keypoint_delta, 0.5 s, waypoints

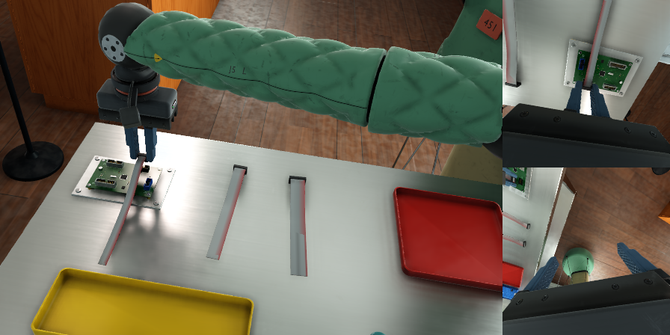R -58 278 886, 0 100 0, -51 0 86, 110. L -139 520 595, 0 100 0, -99 0 15, 17. Camera 578, 6 67 74, 100 -8 0

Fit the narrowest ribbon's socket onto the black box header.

R500500500500500500500500500 L497510504517501499484501504
